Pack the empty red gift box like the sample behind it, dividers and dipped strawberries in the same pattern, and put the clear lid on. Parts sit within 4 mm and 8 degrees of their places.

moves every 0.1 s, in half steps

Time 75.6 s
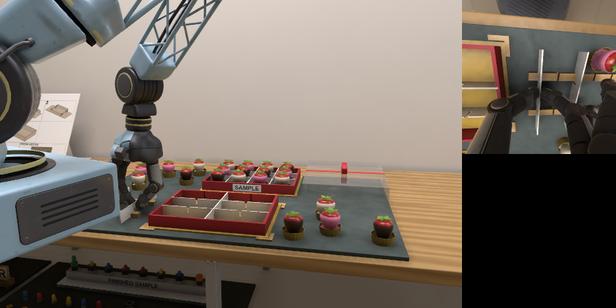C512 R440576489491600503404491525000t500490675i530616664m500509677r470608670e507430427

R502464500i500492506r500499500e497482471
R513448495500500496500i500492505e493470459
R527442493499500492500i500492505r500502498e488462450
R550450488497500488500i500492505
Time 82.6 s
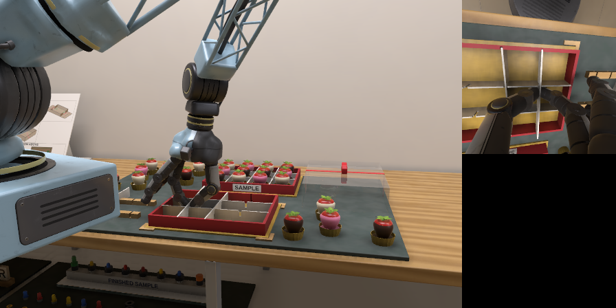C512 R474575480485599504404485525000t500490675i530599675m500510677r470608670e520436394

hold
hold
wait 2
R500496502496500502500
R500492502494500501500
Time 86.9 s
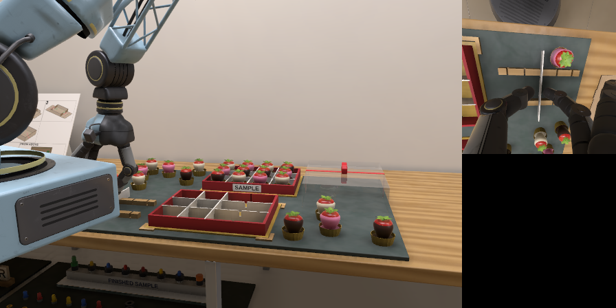C512 R421568493491600502403491524016t500479676i530622659m500518678r470624657e494421435

R483518504500500500500i500504496
hold
hold
hold
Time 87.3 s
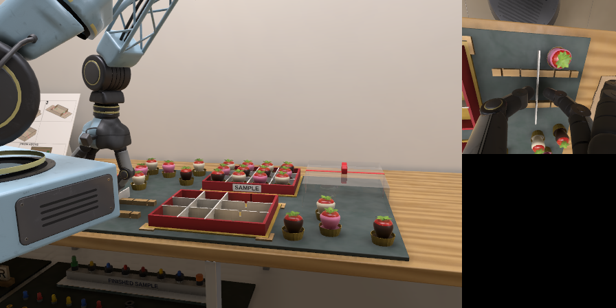C512 R420569493491600503404491525016t500479676i530622659m500518678r470624657e493422439

Ri500503497
hold
Ri500503497
hold
R500502500
R500518502
R500532502i500503497e505522525
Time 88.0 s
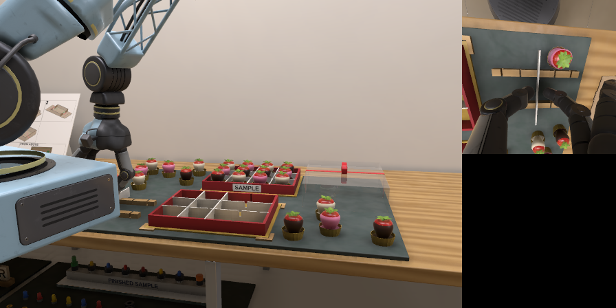C512 R420571493491600502404491525016t500479676i530621660m500518678r470624657e493423440

R498532502
R500522500
Ri500503497
R500504500
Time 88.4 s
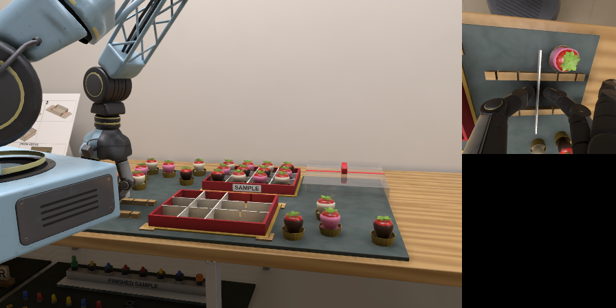C512 R420576494491600502404491525016t500479676i530620662m500518678r470624657e493426444

Ri500503497
Ri500503497
Rt500502500i500506494m500498500
Rt500505500m500494500
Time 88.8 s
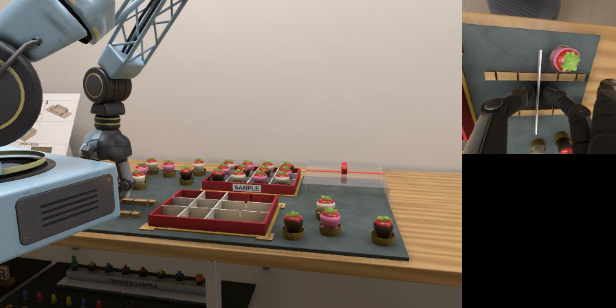C512 R420576494491600503404491525014t500480676i530618663m500517678r470624657e493426444

R502500500t500505500i500507494
Rt500505500m500494500
Rt500505500m500494500
Rt500505500m500494500
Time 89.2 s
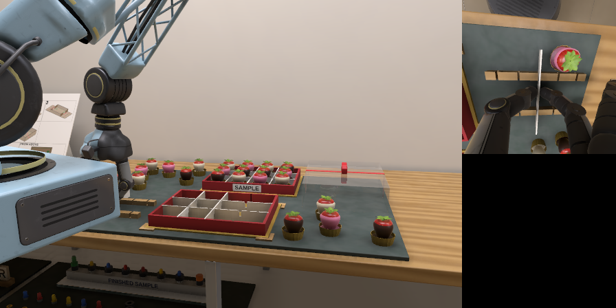C512 R420576494491600503404491525001t500486676i530624658m500510679r470624657e493426444

Rt500505500
Rt500503499m500495498
Rt500509495i500498502m500485492r500497503
Rt500514493i500494505m500476487r500493506
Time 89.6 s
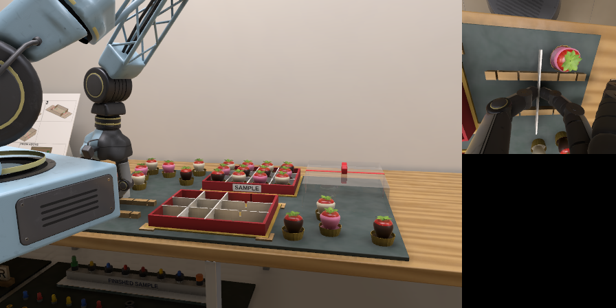C512 R420576494491600503404491525000t500488676i530623659m500508678r470623659e493426444

Rt500516492i500490508m500474486r500493506
Rt500516492r500492506
R500500500i500492506r500492506
R500496500i500492505r500492506
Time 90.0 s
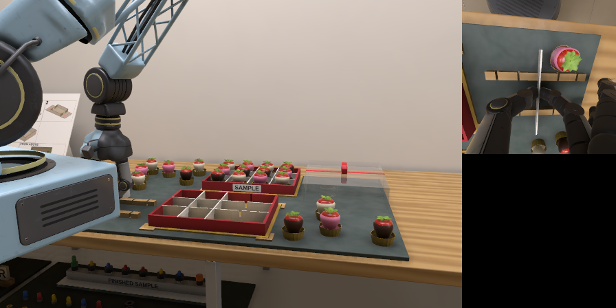C512 R420576494491600503404491525000t500488675i530613667m500508678r470613666e493426444

R500478500i500492505r500492505
R506458499i500492505r500493505
R533446492500500498500i500492505r500495503
R562444485499500494500i500493504r500496502e520468418
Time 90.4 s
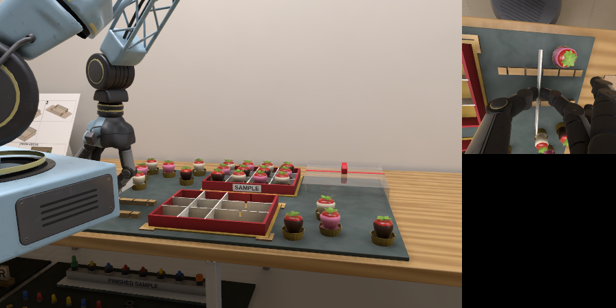C512 R425567493492600503403492525000t500488675i530603673m500508678r470605672e494421436

R587458478499500494500r500499500e527476413
R602474474497500492500r500498501e526482415
R608486473497500492500i500498501r500496502e524488422
R608492473497502492500e521492428
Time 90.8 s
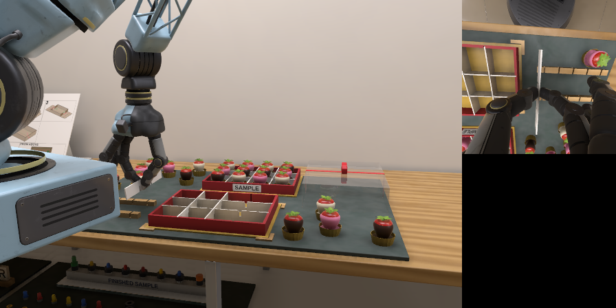C512 R446562487498600501403497524000t500488675i530599675m500508678r470602673e499417417

R610498475497502490500e516492435
R610500475497500490500i500498500r500497501e511496439
R608500475497500490500e511496443
R610502473497500490500i500498501r500497501e508496447
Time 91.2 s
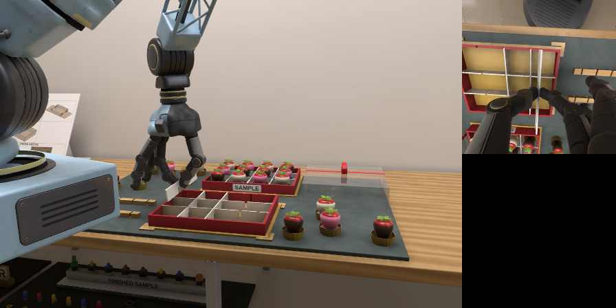C512 R470561481504600499403504525000t500488675i530597675m500508678r470598675e503416403

R610504473497500490500i500498501r500496501e508498453
R608506473497500490500e507500457
R604510474499500490500e511504463
R598516476499500490500e512508471
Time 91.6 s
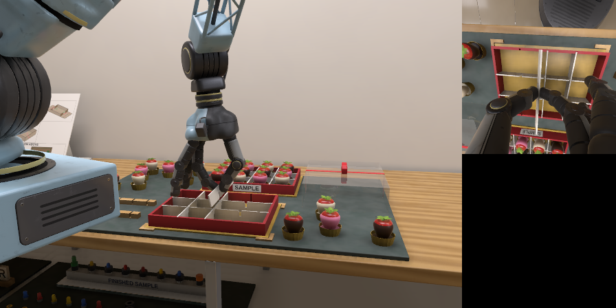C512 R493563475510599498404510525000t500488675i530595676m500508678r470594676e505417393

R573522483499500492500e513512490
R541526491499500494500e514514504
R517518496
R504508498
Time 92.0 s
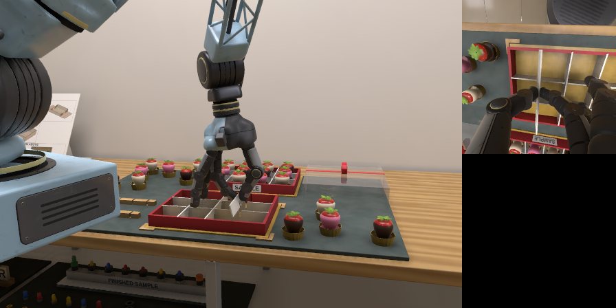C512 R501568473513599497404513525000t500488675i530595676m500508678r470594676e508420391

hold
hold
hold
R502504500
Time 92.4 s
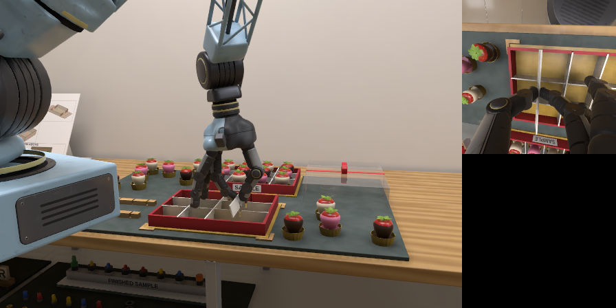C512 R501568473513599497404514525000t500488675i530595676m500508678r470594676e508420392

R504510500500500502500
R502512500
R500508500
R498504502
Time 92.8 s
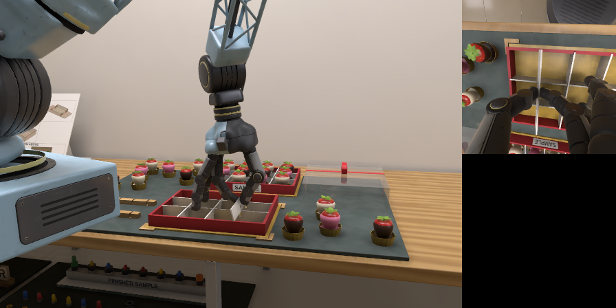C512 R502570473513599497404513525000t500488675i530595676m500508678r470594676e509421392

hold
R500502502
R498502500
R496504500
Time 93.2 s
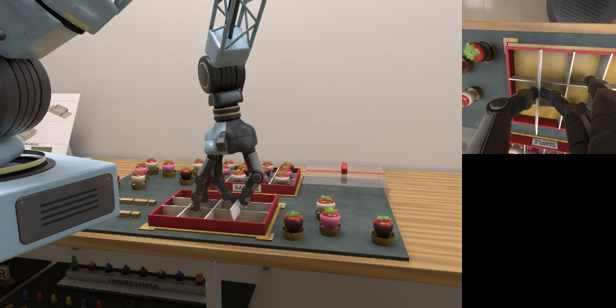C512 R501570473513599497404513525000t500488675i530595676m500508678r470594676e509422393

R496502500502500502500
R500502500503500510500
R506502499506500521500
R510502497507500527500
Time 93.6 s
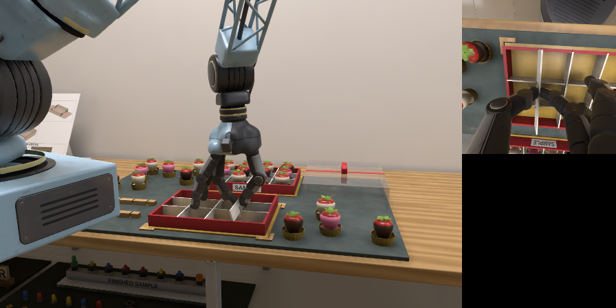C512 R502570473503600500403503525000t500489675i530595676m500508678r470594676e512425388

R512504497507500527500
R508504499504500519500
hold
hold
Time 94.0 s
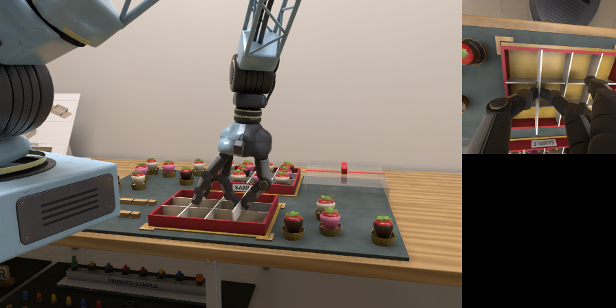C512 R503571472492600502403492525000t500489675i530595676m500508678r470594676e518432379

hold
hold
R502502500503500506500
R504506500504500517500e529546463
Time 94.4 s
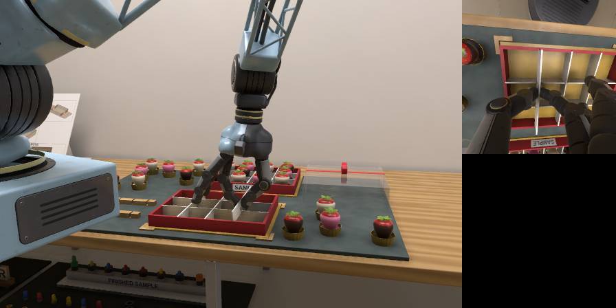C512 R503571473489599503404488524000t500488675i530595676m500508678r470594676e519433378

R504510498504500517500
R502512500
R498510502
R500510500
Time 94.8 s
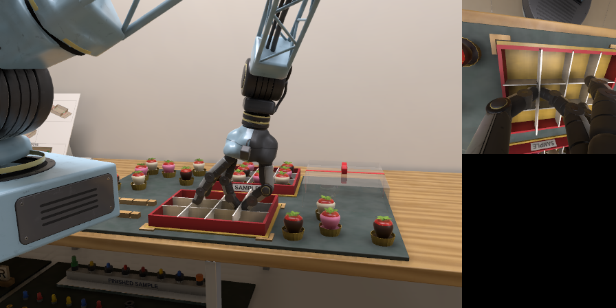C512 R503573472483598505405483524000t500488675i530595676m500508678r470594676e523440374

R500512500
R498512500
R498508502
hold
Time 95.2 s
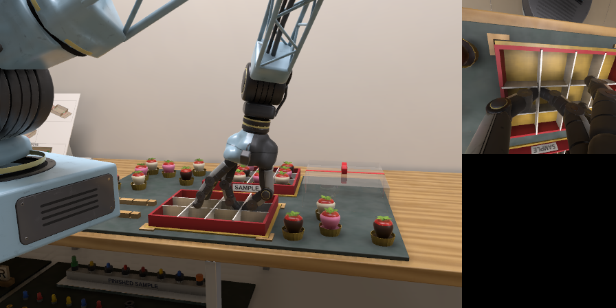C512 R503576473483598505405483524000t500488675i530595676m500508678r470594676e523441375

R500500500
hold
Rt500514494m500475487
R500502500t500507497m500488494
R500504500t500499500m500499500
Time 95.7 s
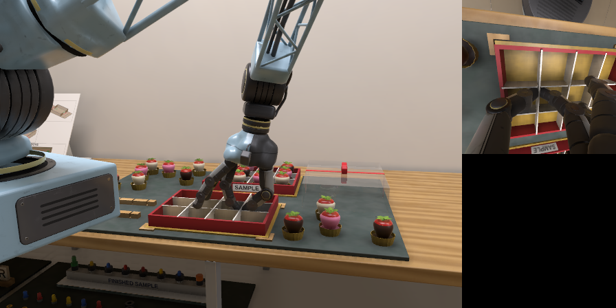C512 R503576472483598505405483524000t500488675i530595676m500508678r470594676e523441375

Rm500501500
hold
Rt500499500m500500499
Rt500498500i500504498m500502500r500504498
R500488500t500494500i500507497m500506500r500507497
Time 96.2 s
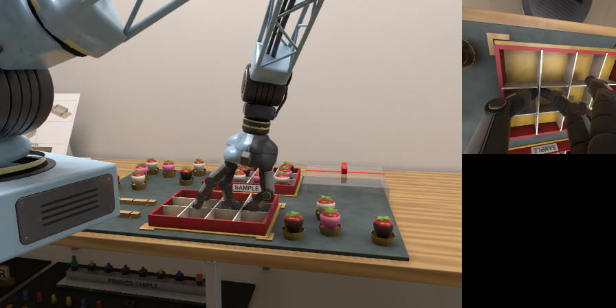C512 R503576472483598505405483524003t500485675i530597675m500511678r470596675e523441375

R500466500t500489500i500516491m500511500r500515492
R518448500500496496500t500488500i500519489m500512500r500521488e485480476
R546442502501492494500t500488500i500516489m500512500r500519488
R576452501499488494500t500488500i500513490m500511500r500514490
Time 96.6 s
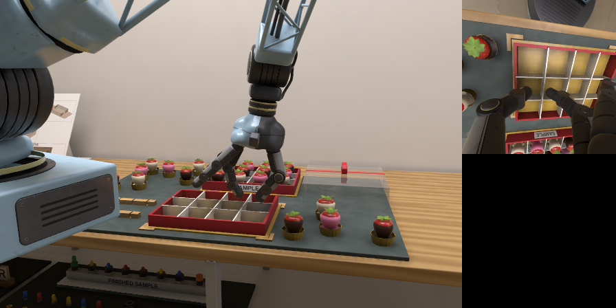C512 R510565472486599504403485520029t500473676i530617664m500525678r470618663e520437371

R597468502497484492500t500488500i500505495m500511500r500508494
R608484503497482492500t500488500i500504497m500511500r500505496
R612494504497484490500m500508500e516526500
R610502503499484490500i500504497m500505500
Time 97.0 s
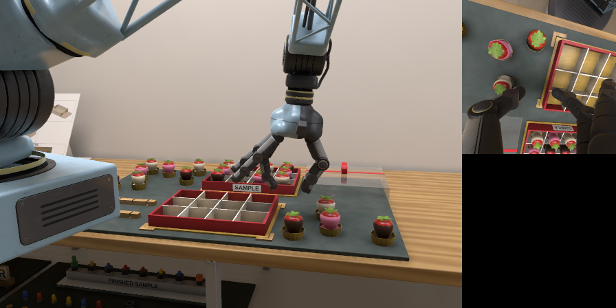C512 R533562473491600501401491509053t500461676i530619662m500536678r470624658e522440369

R606506505499484490500t500498500i500505496
R590512503499486490500i500505495
R562520502499490492500
R534518500499494494500i500504496
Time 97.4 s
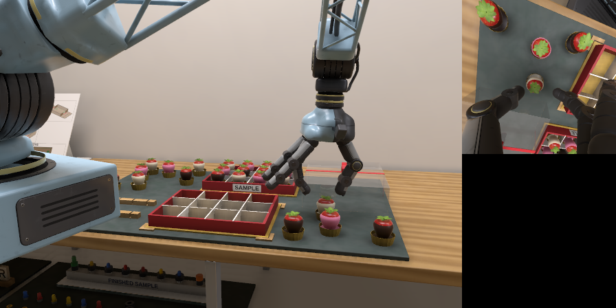C512 R550565473496600500400496499055t500460676i530620661m500538678r470624658e526446371

R512508501i500503497e504506502
Ri500503497e502502498
R500500500i500503497
Ri500503497
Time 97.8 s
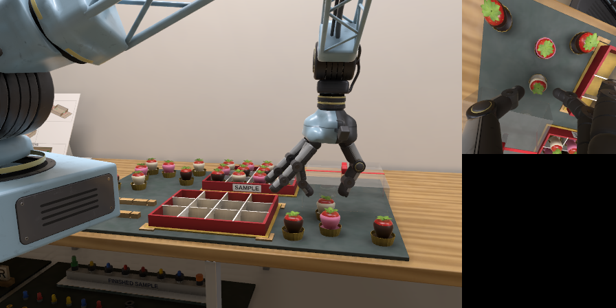C512 R551565473497600500400497499055t500460676i530619662m500538678r470624658e526447371

Ri500503497
Ri500503497
Ri500503497
Ri500507493m500499500
R500510500t500503500m500496500
R500524500t500505500m500495500
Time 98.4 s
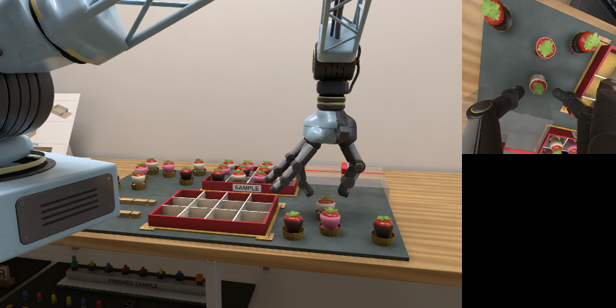C512 R551566473497600500400497499054t500460676i530618663m500537678r470624658e527447372

R500534500m500495500
R500532500t500505500m500495500
R500522498t500505500m500495500
Rt500505500m500495500
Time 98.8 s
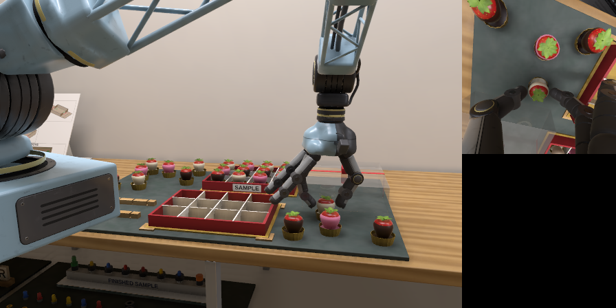C512 R551572473497600500400497499042t500466676i530619662m500530678r470624658e528450373

Rt500505500m500495500
Rt500505500m500495500
Rt500499500m500499500
Rt500502499i500505496m500495498
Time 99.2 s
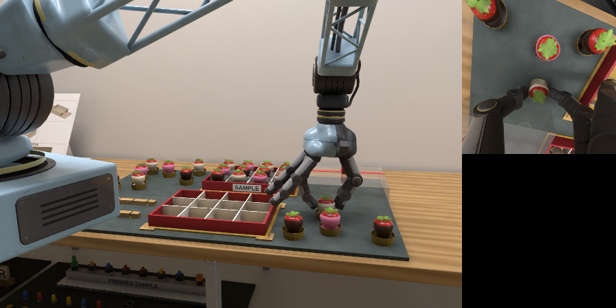C512 R551572473497600500400497499036t500469676i530619662m500527679r470624658e528450373

Rt500504499i500501499m500493498r500496504
Ri500497502r500493506
Rt500505499i500495504r500492507
R496484500i500497502r500493505e497496494
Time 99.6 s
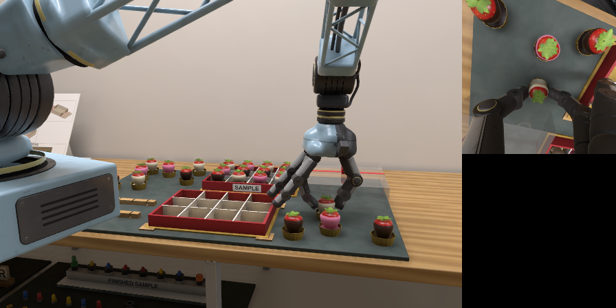C512 R551572473497600500400497499033t500470676i530613667m500526678r470618663e528450373

R492462499500496498500m500494498r500495504e490482487
R473444491500488498500i500501499r500497502
R446438483500478498500
R423450474500472498500
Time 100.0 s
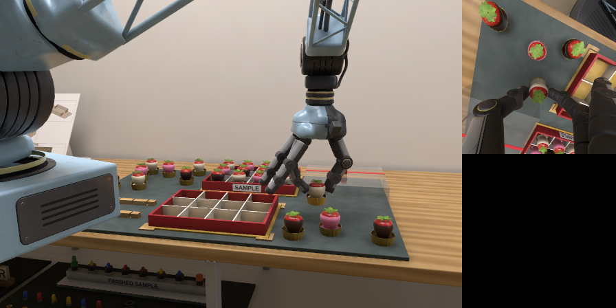C512 R543561470499600500401499487032t500470676i530609669m500525678r470612667e524443369

R407468469500468498500i500503498r500498501e468458464
R399484466500468498500r500496502e474470467
R397496465500468498500e477474471
R399504468500468500500m500494499r500495503e480478479
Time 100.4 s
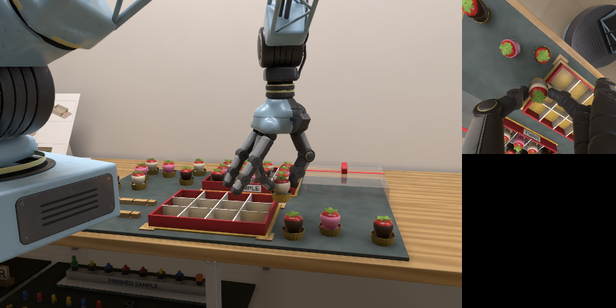C512 R521558463502600500407502464032t500470676i530612668m500525678r470608669e517435362

R403510468500468500500r500494503e484482484
R424516475500474500500e491492491
R452524484500484500500e502504500
R477522493500492502500
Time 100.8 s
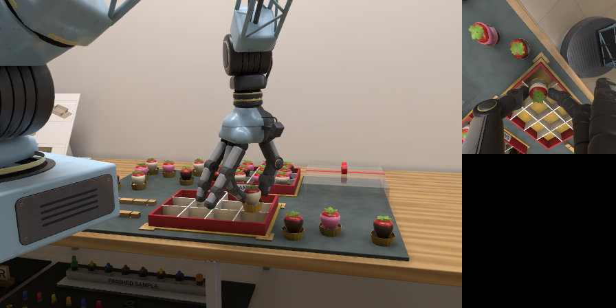C512 R507562459503600501414503450032t500470676i530612668m500525678r470602672e515432360

hold
R498502500
hold
hold
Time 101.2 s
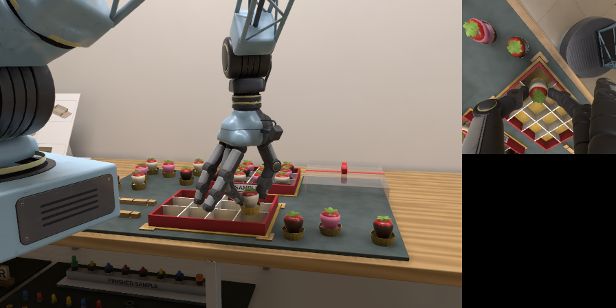C512 R507563459502600501414502449032t500470676i530612668m500525678r470602672e516433360

hold
R502520500
R502540500
R502540500
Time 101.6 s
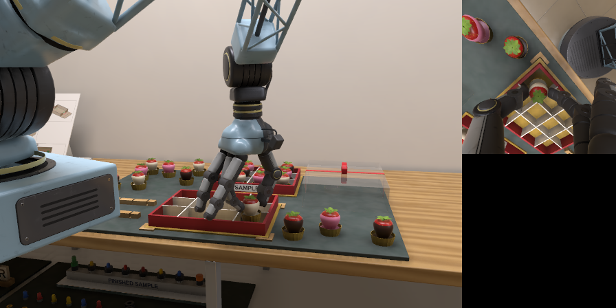C512 R507568459502600500414502449032t500470676i530612668m500525678r470602672e518435362

R500526500
R498512500
hold
R500500500
hold
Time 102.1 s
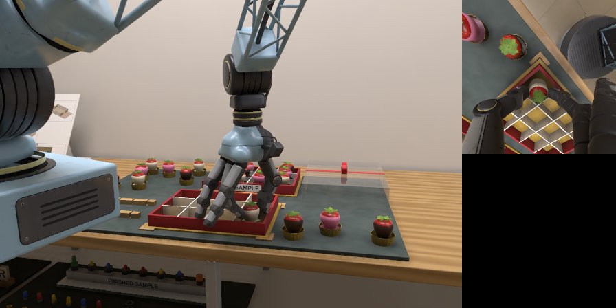C512 R507571459502600501414502449032t500470676i530612668m500525678r470602672e519437364

Rt500503499m500496499
R500502500t500501500m500499500
Rt500499500m500501500
hold
Rt500499500m500501500
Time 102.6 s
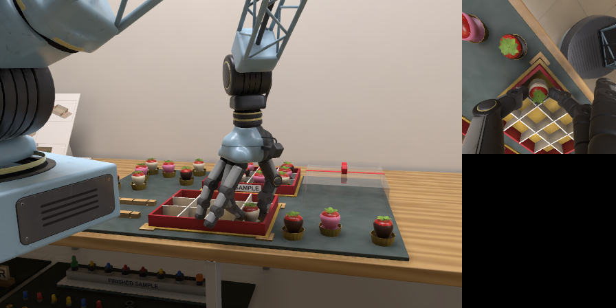C512 R507571459502600501414502449035t500469676i530612668m500527678r470602672e519437364

Rt500499500
Rt500496500m500503500
R500496500t500493500i500504497m500508500r500507496
R500490500t500489500i500507494m500510500r500513492e497498496
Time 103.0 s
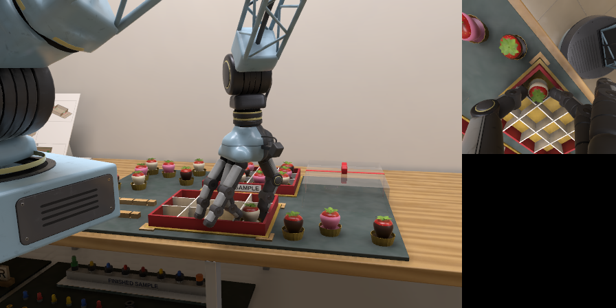C512 R507571459502600501414502449044t500465676i530614666m500532679r470606670e519437364

R500474500i500510492r500517489e491490491
R504462498t500496500i500509492r500514490e486484484
R529464495i500509493r500509493e487490476
R557472493t500501500i500505496r500505496e494504469
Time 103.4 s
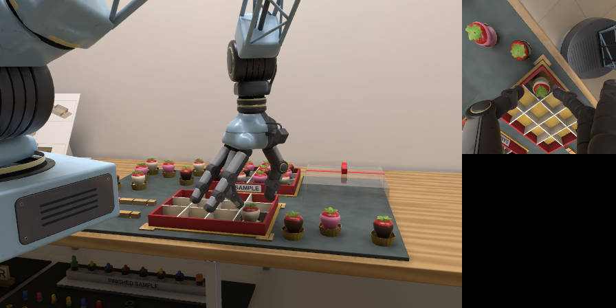C512 R511564458502600501414502449056t500459676i530622660m500538679r470622659e517434360

R582482488498502502500i500504496r500503497e502516468
R592490485498502504500e510524471
R598496486e513530475
R598500486498500502500r500505496e514530482
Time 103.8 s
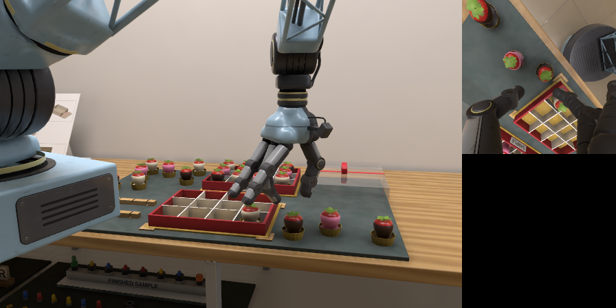C512 R531562455500600499414499450055t500459676i530624657m500538679r470620661e518439353

R594504487498500502500r500505496e516532488
R586508488e515530492
R564516490500500500500r500502498
R541518495500500500500
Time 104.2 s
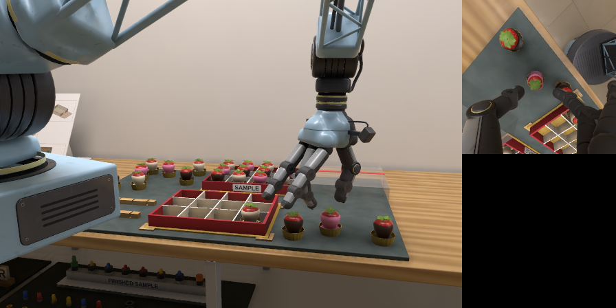C512 R547564452497600499414497450055t500459676i530624657m500538679r470624657e521446351

R518514498
hold
hold
hold
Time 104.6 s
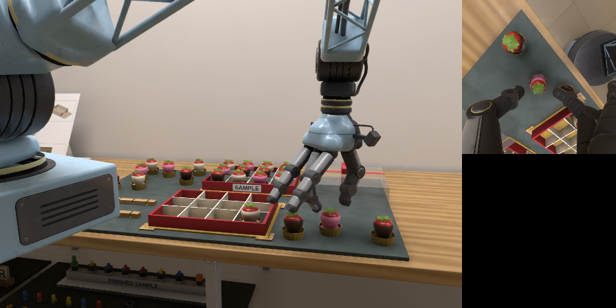C512 R549565452498600498414497450055t500459676i530624657m500538679r470625657e522448351

hold
R498514500t500502500m500497499
R498530498t500505500m500494499
R498536498m500495500
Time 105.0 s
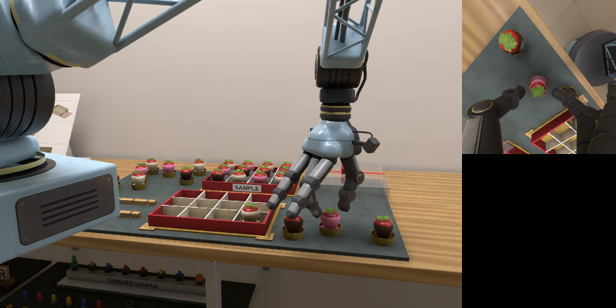C512 R548569452498600498414497450049t500462676i530624657m500534678r470625657e523449352

R500530498t500505500m500495500
R498516500t500505500m500496500
Rt500505500m500495500
R500500500t500505500m500495500
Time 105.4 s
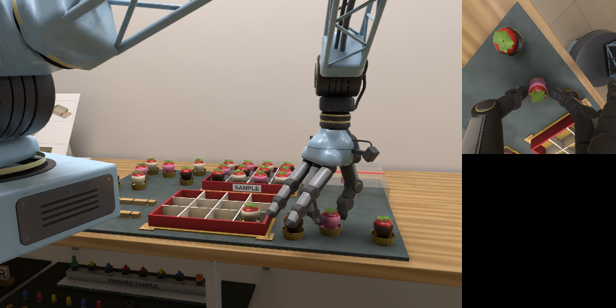C512 R548572452498600498414497450039t500467676i530624657m500529678r470625657e524451353

Rt500505500m500495500
Rt500505500m500495500
Rt500501499m500498499
Rt500503499i500495505m500493498r500495504
Ri500493506r500493506
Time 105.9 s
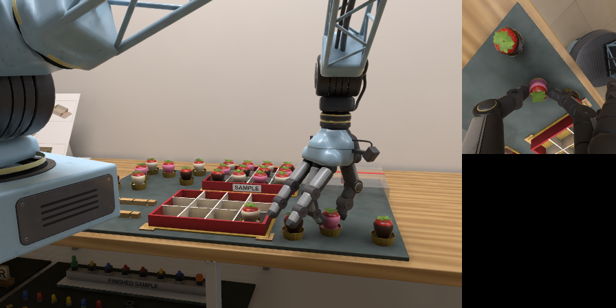C512 R548572452498600498414498450034t500469676i530623659m500526678r470622659e524451353

R498496500t500505499i500493506r500493506
R496476502i500492506r500492506e495490495
R491454507500500498500i500492506r500492506e487478494
R470442518i500492506r500492506e481464504
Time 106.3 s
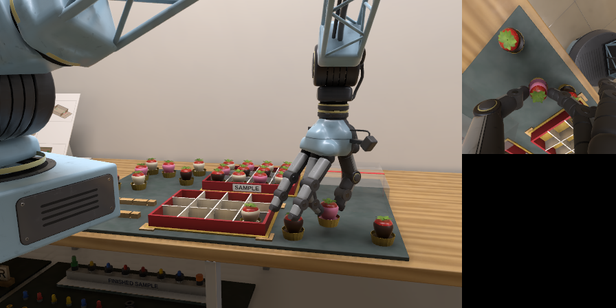C512 R547566453499600499414498450032t500470676i530613667m500526678r470613666e523448352

R444442529500500498500i500493505r500492505e480456516
R426456543e484458528
R416476548502500498500e489466537
R411492552502500498500i500499500r500496502e494474546
